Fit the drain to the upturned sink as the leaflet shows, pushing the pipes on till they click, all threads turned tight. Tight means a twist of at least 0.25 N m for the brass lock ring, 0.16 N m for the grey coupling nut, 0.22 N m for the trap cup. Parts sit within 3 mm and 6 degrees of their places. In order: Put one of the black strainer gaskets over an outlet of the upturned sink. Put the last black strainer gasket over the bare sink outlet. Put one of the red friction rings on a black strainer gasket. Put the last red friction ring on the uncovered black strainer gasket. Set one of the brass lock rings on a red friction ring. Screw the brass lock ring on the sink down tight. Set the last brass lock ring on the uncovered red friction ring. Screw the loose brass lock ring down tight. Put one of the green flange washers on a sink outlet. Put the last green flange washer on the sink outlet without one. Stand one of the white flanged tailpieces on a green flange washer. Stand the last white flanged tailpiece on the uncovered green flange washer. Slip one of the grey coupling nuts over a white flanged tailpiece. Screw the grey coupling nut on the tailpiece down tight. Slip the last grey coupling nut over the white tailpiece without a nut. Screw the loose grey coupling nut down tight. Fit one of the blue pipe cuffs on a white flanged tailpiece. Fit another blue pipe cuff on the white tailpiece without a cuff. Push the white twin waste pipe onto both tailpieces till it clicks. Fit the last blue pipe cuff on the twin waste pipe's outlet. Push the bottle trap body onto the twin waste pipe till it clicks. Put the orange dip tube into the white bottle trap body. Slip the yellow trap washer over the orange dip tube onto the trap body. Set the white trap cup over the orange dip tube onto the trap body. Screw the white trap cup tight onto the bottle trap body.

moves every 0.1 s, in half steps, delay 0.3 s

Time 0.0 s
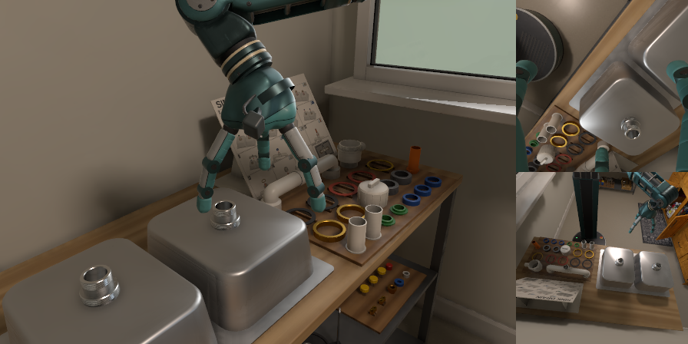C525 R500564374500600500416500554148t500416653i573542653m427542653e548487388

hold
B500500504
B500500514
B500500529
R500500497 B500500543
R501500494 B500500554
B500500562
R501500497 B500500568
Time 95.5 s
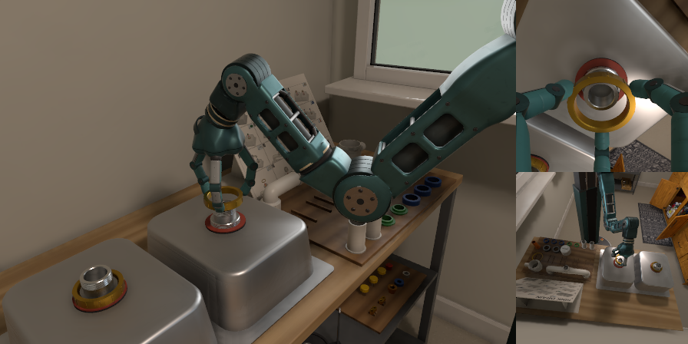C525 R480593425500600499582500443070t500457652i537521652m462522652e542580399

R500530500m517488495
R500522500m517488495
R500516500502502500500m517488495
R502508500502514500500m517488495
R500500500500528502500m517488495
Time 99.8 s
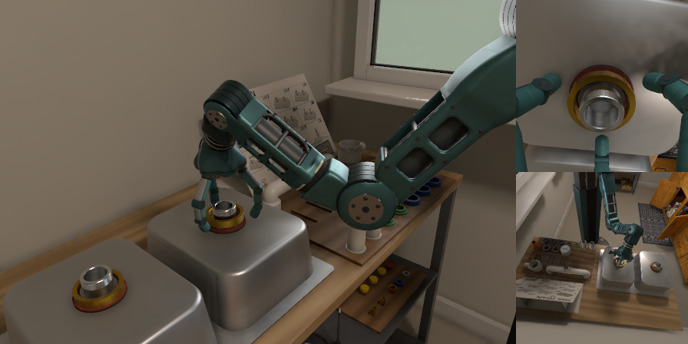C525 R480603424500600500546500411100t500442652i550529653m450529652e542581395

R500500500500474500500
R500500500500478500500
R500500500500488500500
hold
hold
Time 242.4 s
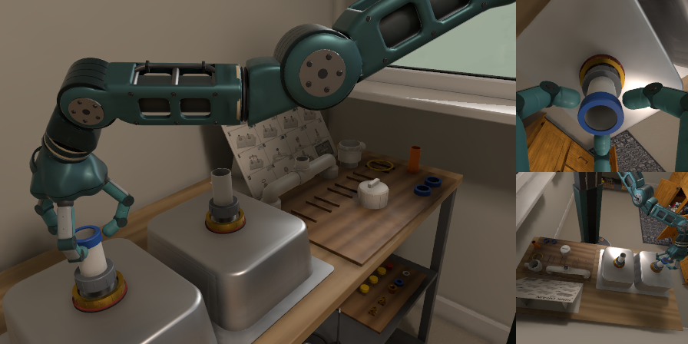C525 R434586375499600501593501464051t500466639i529517639m471517639e517524375

hold
R500482500498500498500
R502462504498502498500t500500499i499500499m501500499
R513446513498504500500
R534444525500508500500
R562458543500514498500
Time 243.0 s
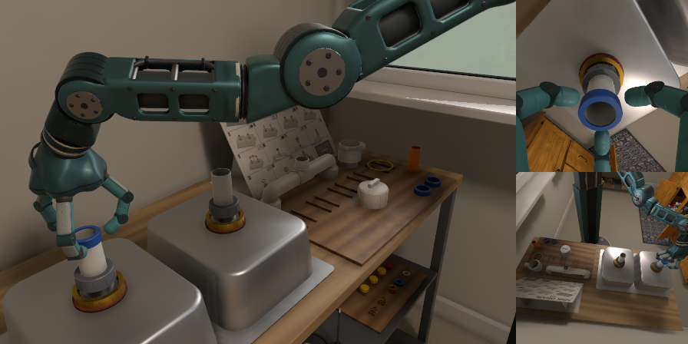C525 R434583375500600501593500464054t500465640i530518641m469518640e517524375

R581478556500520498500
R589492563500522498500
R592498565500522498500
R591504563500522498500
R589508563500522498500
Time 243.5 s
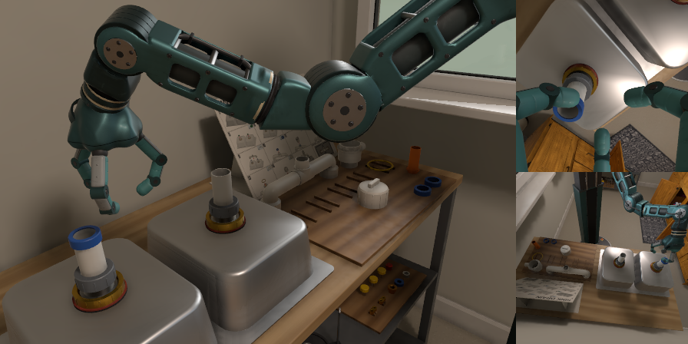C525 R449572385499600500588501452052t500465639i530517640m470517640e525536379

R590510565500522498500
R590512565502522498500
R590514565502524498500
R589514563500524498500
R589514563500522498500
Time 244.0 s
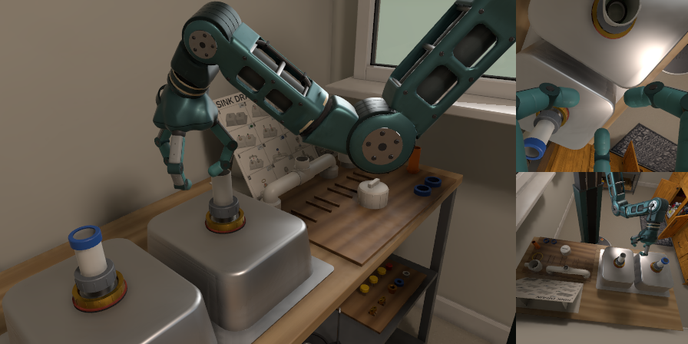C525 R474573402499600500576501435052t500465639i530517640m470517640e541551386

R587516563500520498500
R587518563500522498500
R589518563502522498500
R587520561502522498500
R587520561500522498500
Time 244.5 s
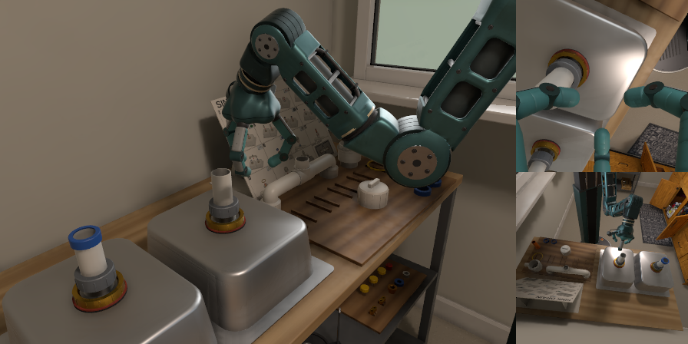C525 R498577420499600499561500421052t500465639i530517640m470517640e557560391

R587520561500520498500
R587522561502520500500
R587524561502522500500
R585524561500522498500
R585526561500522498500
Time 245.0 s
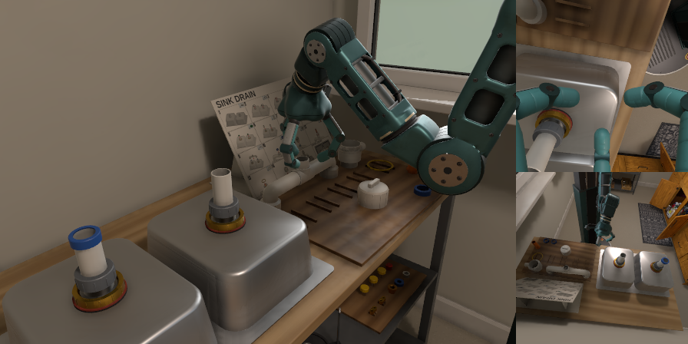C525 R523583437500600499543500410052t500465639i530517640m470517640e573565393

R585526561502520498500
R587528559502520500500
R585528559502522500500
R585528559502522498500
R585530559502520498500
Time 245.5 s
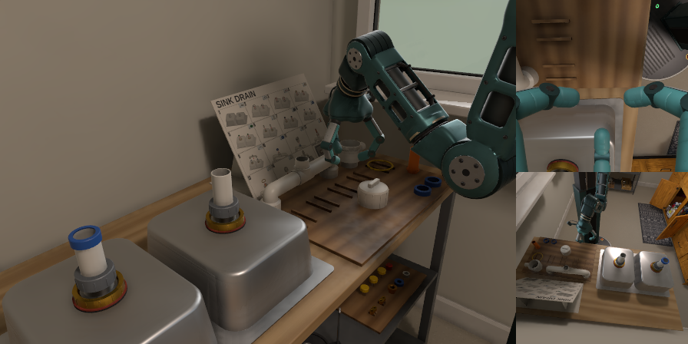C525 R547590454500600499524499403052t500465639i530517640m470517640e584567392

R585532559502520498500
R583534559500520500500
R583536559500520500500
R583538559502520498500
R581542560502522498500
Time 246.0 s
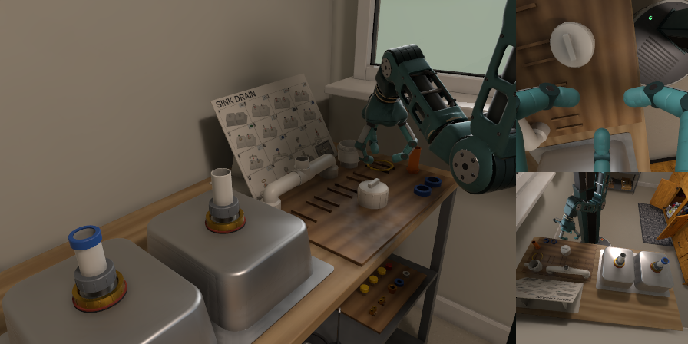C525 R571598470500600499504499400052t500465639i530517640m470517640e588567394

R581544558502520498500
R579548556502518498500
R575554554502518500500
R564562549502518500500
R553568540502514498500
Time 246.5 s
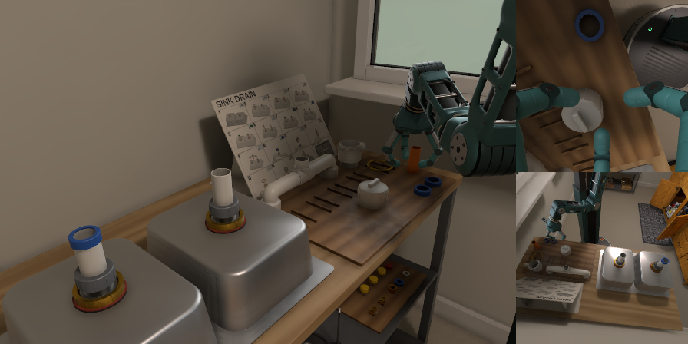C525 R594610486500600499485499401052t500465639i530517640m470517640e591565403

R532560525502508498500
R511544511
R500522502
hold
R498500500
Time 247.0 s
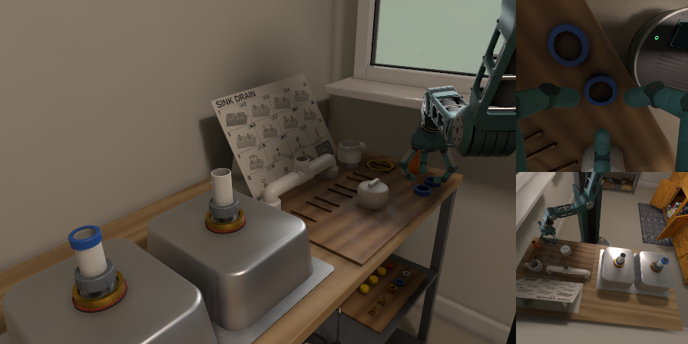C525 R608626496499600499472499404052t500465639i530517640m470517640e595562414

hold
R500504500
R500518502
R500534502
R500536502
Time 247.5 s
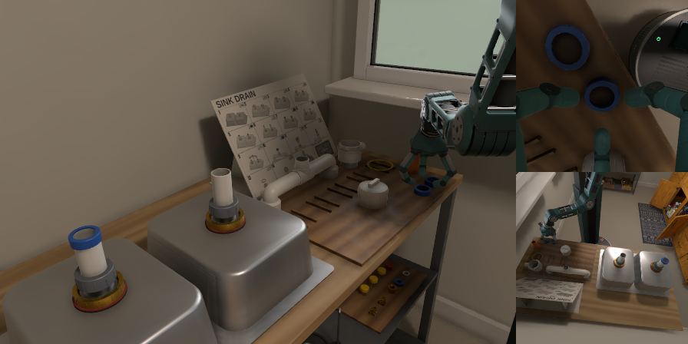C525 R608628497500600500473500404052t500465639i530517640m470517640e595562415

R500528500
R500516500
hold
hold
Rt500502498i498499497m502499497
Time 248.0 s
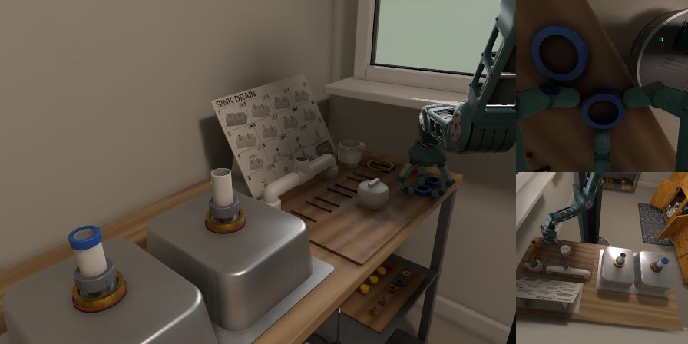C525 R608636497500600500473500404052t500465639i530517640m470517640e596561417

Rt500505497i496498497m504498497
Rm504498498
Ri497498499m504498499
Ri495497500m505497500
Rt500499501i499500500
Rt500500501i496498498m504498498
Rt500507497i489494493m510494493
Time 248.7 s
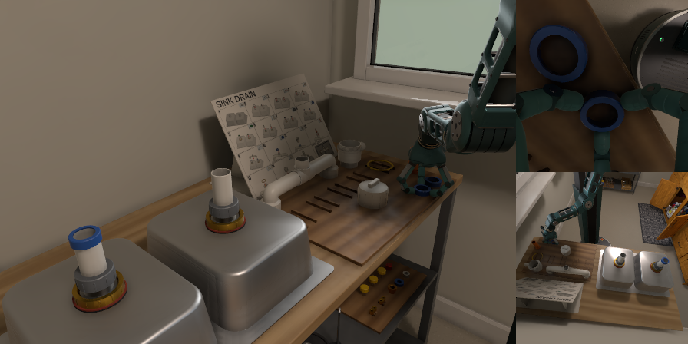C525 R608636497500600500473500404044t500470636i526515637m474515637e596561417

Rt500513493i483490488m516491488
Rt500514493i483490489m516490489
Ri483490489
hold
Ri483489489
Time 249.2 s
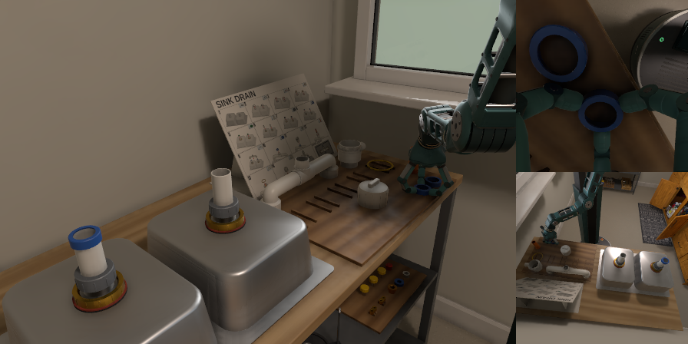C525 R608636497500600500473500404039t500470637i524514636m478513635e596561417

Ri483489489
hold
R500496500
R498478498
R491456493
R468438483t500513493i483489489m515490491
R445430470500498500500i483489489m515490491
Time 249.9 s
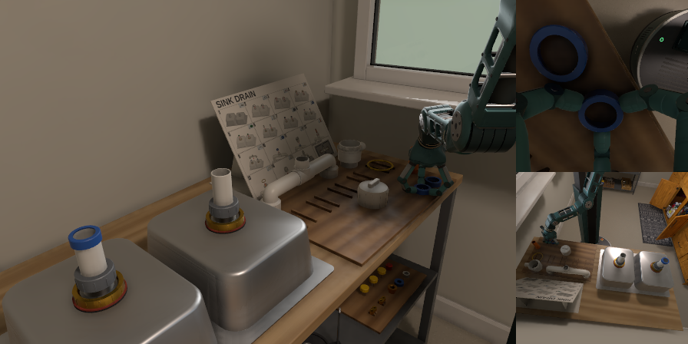C525 R608636497500600500473500404039t500471637i524514636m478513635e596561417

R430432460500496500500i483489489m515490491
R422438454498496500500i484489489m515490491
R416442453498496500500i484488489m515490491
R414446453498496500500i484488490m515490491
R414450453498494500500i484488490m515490491
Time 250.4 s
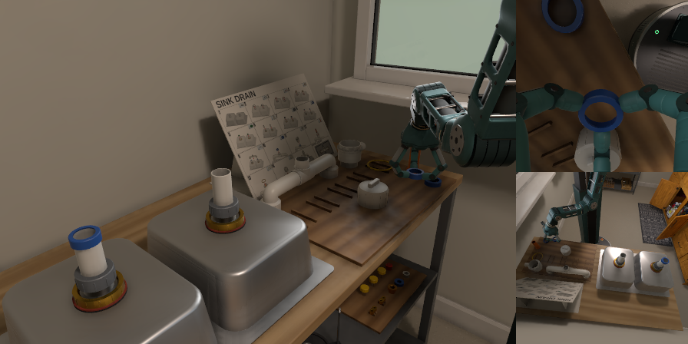C525 R598620491500600501474501403039t500471636i524514636m478513635e592564407

R412452451i484488489m515490490
R412456451498496502500i484488489m515490491
R412456451498494502500i484488489m515490491
R410458449i484488489m515490491
R410460449500496500500i484488489m514490490
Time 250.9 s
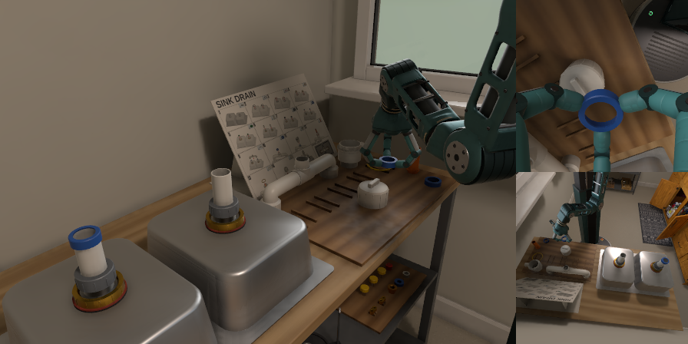C525 R574605478501600500478501402039t500471636i524514636m478513635e587566399

R408460449500494500500i484488489m514490490
R408462449498494502500t500513492i484488489m514490490
R410462449498496502500i484488489m514490491
R410464449498496500500i484487489m514490491
R410466449498496500500i484487489m514490491
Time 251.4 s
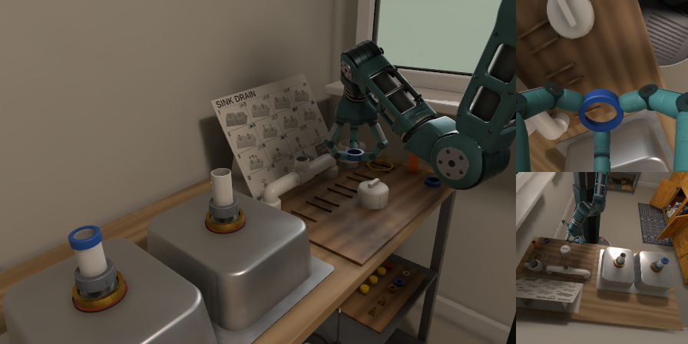C525 R550593463501600501483501401039t500471636i524514636m478513636e580566398

R408468449498494500500i484487489m514490491
R408468449498494500500i484487489m514489491
R407468447498496500500i484487489m514489491
R407470447500496502500i485487489m514489491
R407474447500494502500i485487489m514489491
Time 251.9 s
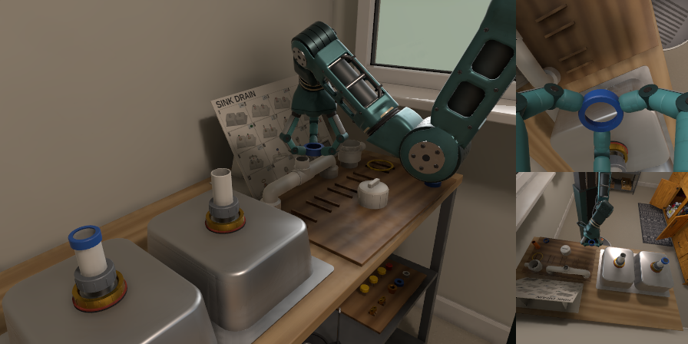C525 R524584449500600501487501401039t500471636i524514636m478513636e567562400

R407476447498494500500i485487489m514489491
R407480447498496500500i485487489m514489491
R410488449500496502500i485487489m514489491
R416498453500496502500t500514492i485487489m514489491
R441512467500496500500i485487489m514489491
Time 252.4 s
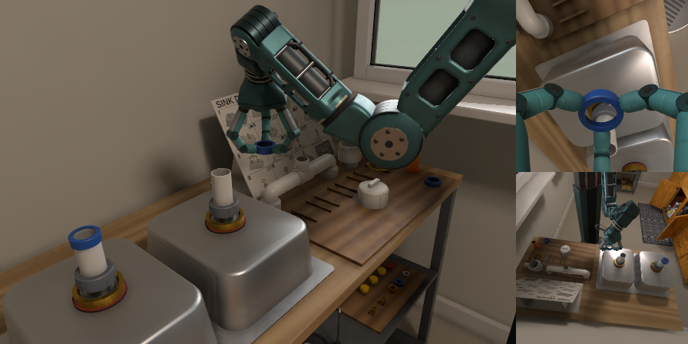C525 R499576435500600500492500400039t500471636i524514636m478513636e549555398

R470520482i485487489m513489491
R490516495i485487489m513489491
Ri485487489m513489491
Ri485486489m513489491
Ri485486489m513489492
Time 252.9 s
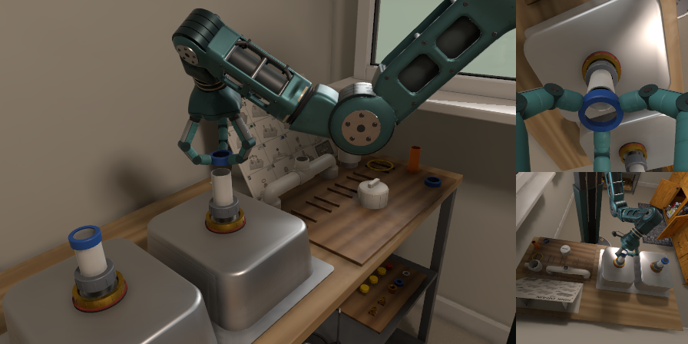C525 R480577424501600501495501400039t500471636i524514636m478513636e537548394

R500502500i485486489m513489492
R500514500i485486490m513489492
R500526500502500498500i485486489m513489491
R500526500i485486489m513489491
R500520500i485486489m513489492
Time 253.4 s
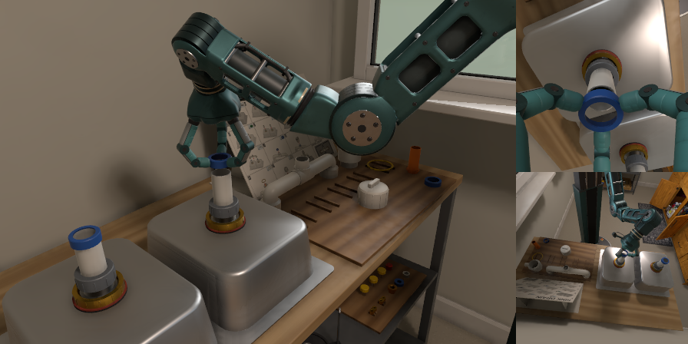C525 R480578424500600500495500400039t500471636i524514636m478513636e537548394

R500518500i485486489m513489492
R500518500i485486489m513489492
R500520500i485486489m513489492
R500524500500500500500i485486489m513489492
R500526500i485486490m513489492
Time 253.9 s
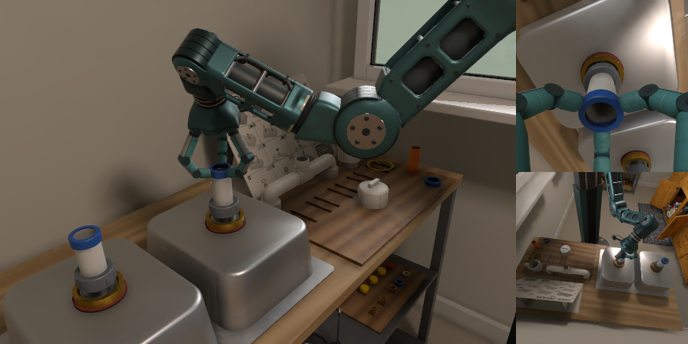C525 R480583424501600501495501400039t500471636i524514636m478513636e539549393

R500526500t500514492i485486490m513489492
Ri485486490m512489493
Rt500513493i486486490m512490492
R500508500i486486491m512490493
R502498500t500510496i489490494m509492496
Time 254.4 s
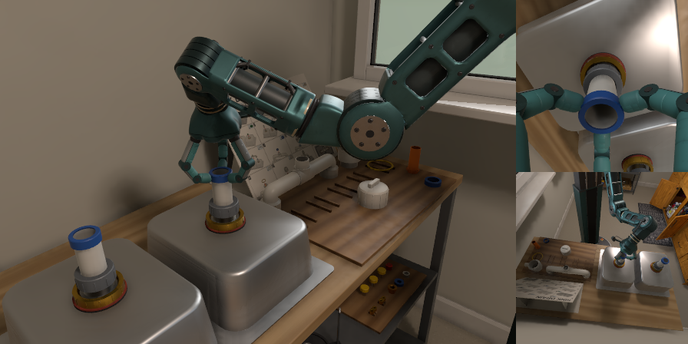C525 R480586424500600502495502400039t500471635i524514635m478513635e540550393

R500496500t500503499i496496499m503497499
Rt500499500i500500499m500500499
Ri500500499m499500499
Rt500498499i501500499m499501499
Rt500498501i501501500m499501500
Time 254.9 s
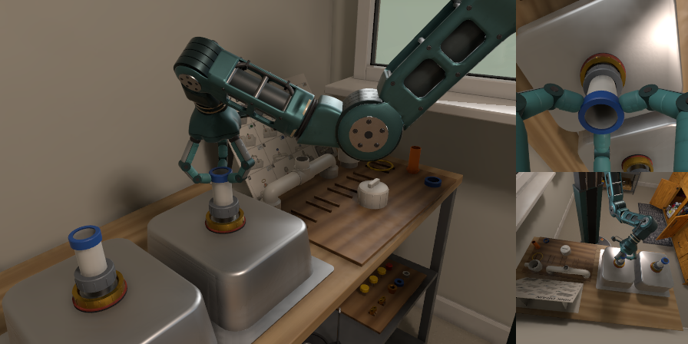C525 R480586424501600502495502400039t500471635i524514636m478513636e540550393

Rt500496504i504502504m494503504
Rt500496506i505503506m494504506
Rt500499503
Ri502501502
hold
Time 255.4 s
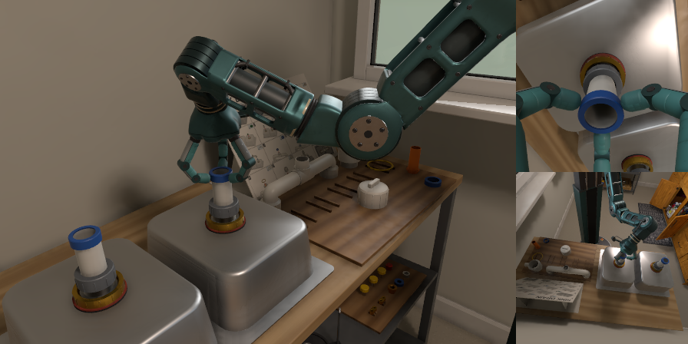C525 R480586424501600501495501400046t500467637i527516636m474515636e539549393

hold
Rt500499501
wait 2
R502482500498500500500
R502464504498500502500t500502497i498499496m502499496
R509452517498498502500t500503498i497499499m502499499
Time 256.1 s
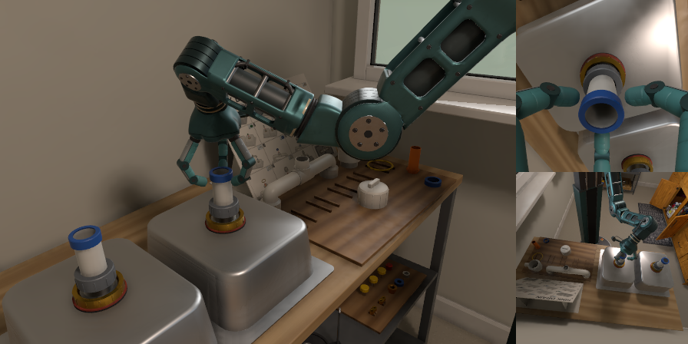C525 R480586424501600501495501400054t500465641i531518641m470518641e539549393

R523450536498496500500t500507497i491495497m509495497
R537468563500494500500t500502498i499500500m500500499
R549492584500492500500t500503499i493496496m507496496
R556508592500492500500t500498499i502501498m498501498
R556514590500492500500m498501499
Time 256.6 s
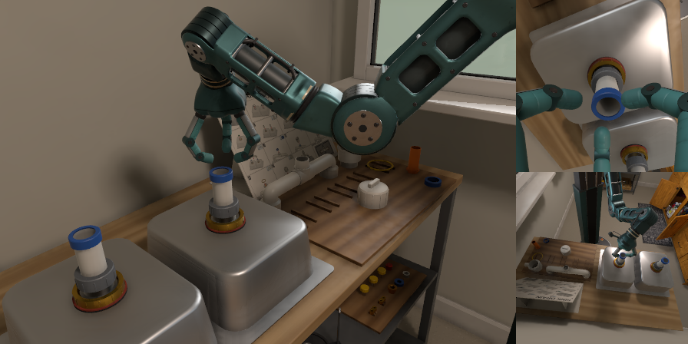C525 R483575430500600500497500400043t500470638i525515638m475515638e539548396

R553520588500492500500
R553524588502492500500
R553526588502492500500
R551528588500492500500
R551532588500492500500
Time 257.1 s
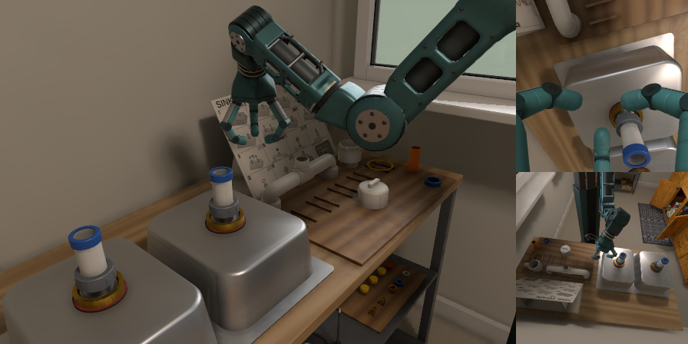C525 R498578455500600499505499400046t500469636i527515636m473515636e548552407

R551534586502492500500
R551536584502492500500
R551538584502492500500
R551542582502492500500
R549548580502492500500
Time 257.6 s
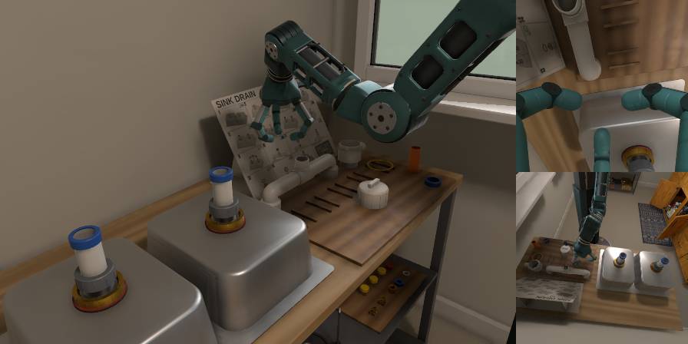C525 R512587479500600499513499401046t500468636i527516636m473516636e557553416

R544552573500494502500
R537556563500494502500
R523550540
R509538517
R500520504
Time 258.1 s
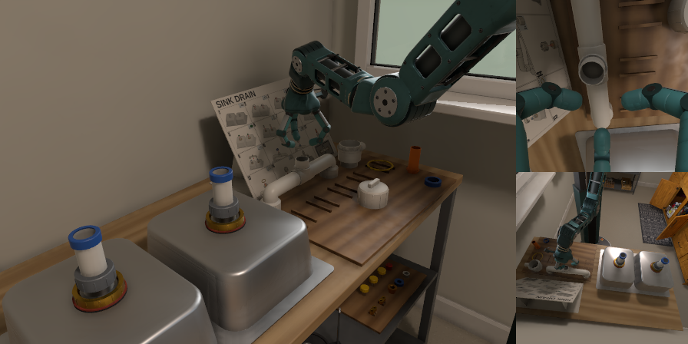C525 R526600501500600499520499402046t500468636i527516636m473516636e563550427

hold
R500500498
hold
hold
hold
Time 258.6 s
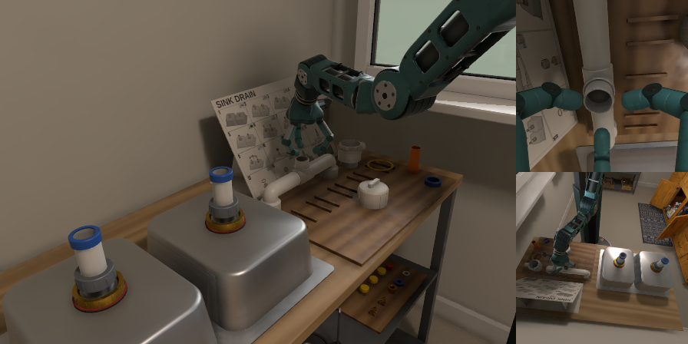C525 R528607505500600500521500402046t500468636i527516636m473516636e564548430

R494512500
R490524501
R492528501
R496530502
R500526502
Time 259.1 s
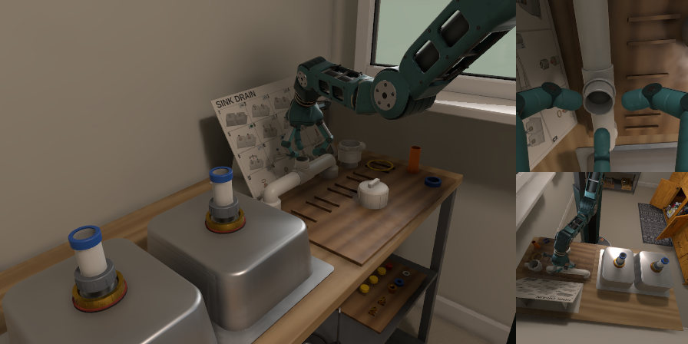C525 R527609505500600500521500402046t500468636i527516636m473516636e564548430

R500518500
R500510498
hold
hold
Rt500502500i498499500m502499500
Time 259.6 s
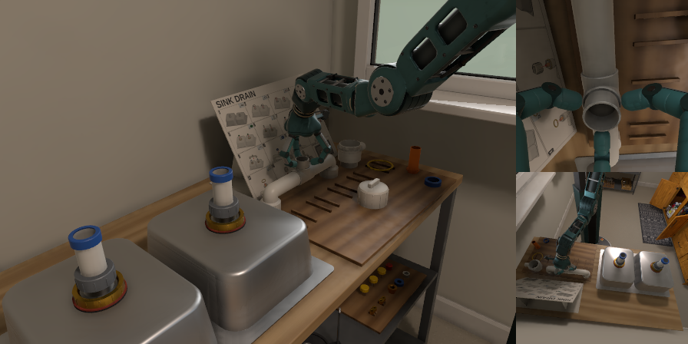C525 R526616505500600499521500402046t500468636i527516636m473516636e563546432

Rt500504500i496498500m504498500
Ri496498500
Rt500505500i496498500m504498500
Rt500504500i496498500m504498500
Rt500501500i499500500m504498500
Rt500499500m501500500
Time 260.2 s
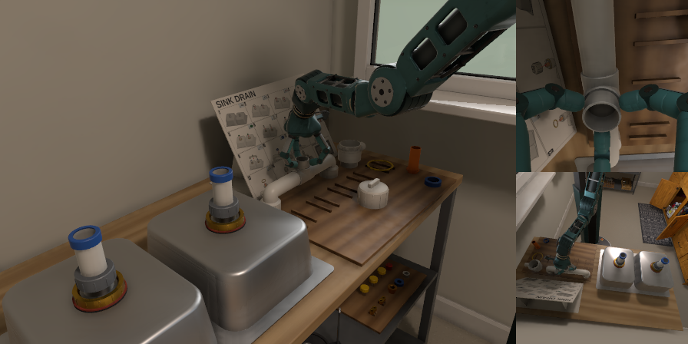C525 R526616505500600500521500402039t500472636i524514636m476514636e563546431

Rt500506496i490494494m509495494
Rt500514492i481489487m517490487
hold
Rt500512493m516491489
hold
hold
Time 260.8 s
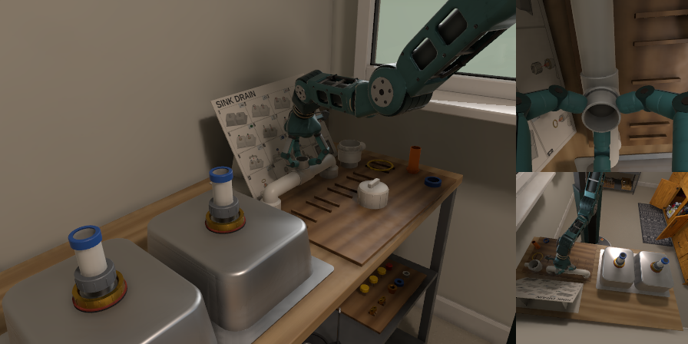C525 R526616505500600500521500402033t500475636i521512636m479512635e563546431

R500476500
R498450498
R491424487t500513492i482489487m517490488
R482408471t500514492i481489486m518489487
R470406458t500515490i479487484m520488485
R461412447t500517489i477486482m522487483
R453420438
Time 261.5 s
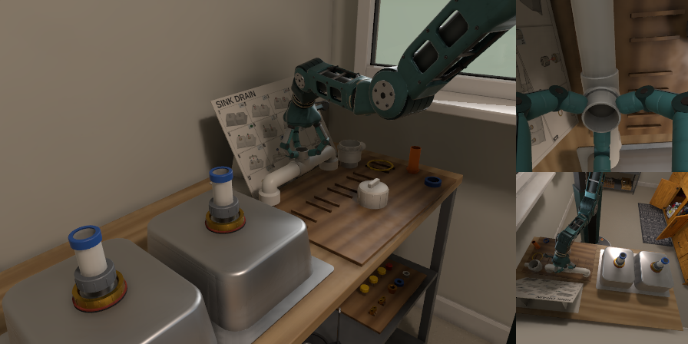C525 R526606504500600500521500402033t500475636i521512636m479512635e563548430

R446428432
R442434429
R440438427
R436444425
R433448423
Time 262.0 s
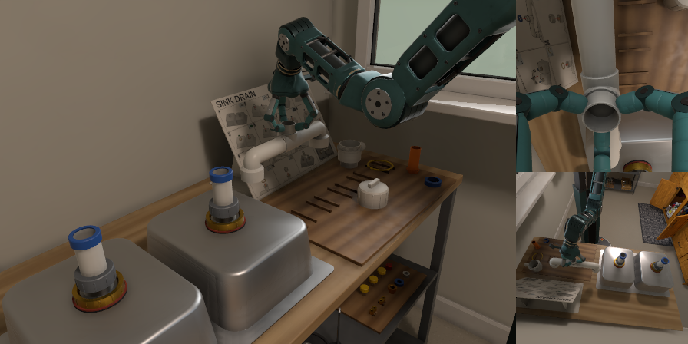C525 R515583489499600500521500402032t500475636i521512636m479512635e558549424

R433452423
R433454423
R433460421
R433462419
R435464417
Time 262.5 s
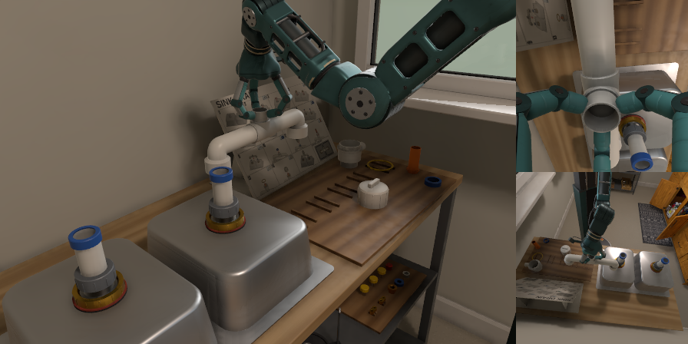C525 R497569468500600500521500402032t500475636i521512636m479512635e546546417

R437468417
R437470413
R440472411
R444476408
R448480406
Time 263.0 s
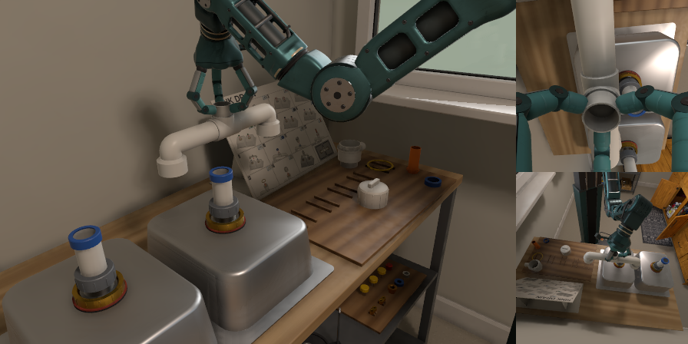C525 R479559446500600500521500402032t500475636i521512636m479512635e532539407

R454484403
R458488399
R464498401
R472510408
R485520437
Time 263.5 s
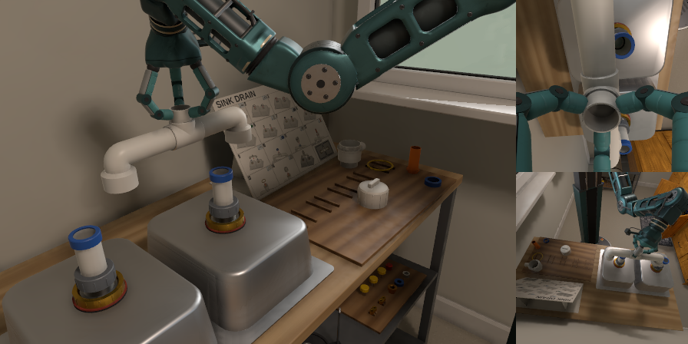C525 R464553420500600500521500402032t500475636i521512636m479512635e522531394

R493524468i477486482
R499518490i477486482
Ri477485482
Ri477485482
R500498500i477485482m522487483
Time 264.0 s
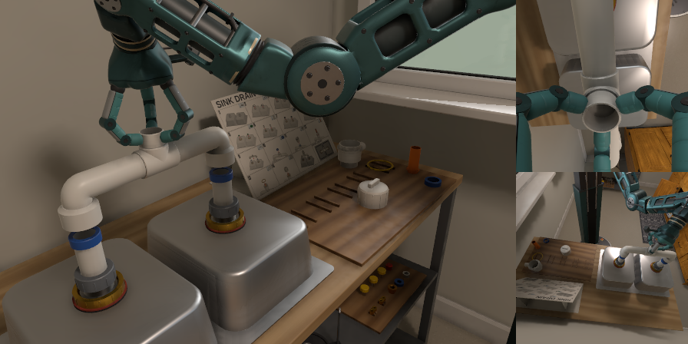C525 R457557400500600500521500402032t500475636i521512636m479512635e520529383

R500500498t500520486i474484477m525485478
R500510500t500522484i472482473m527483475
R500520502t500523483i471482472m528483474
R502522502i471482472
R502518500i471482472
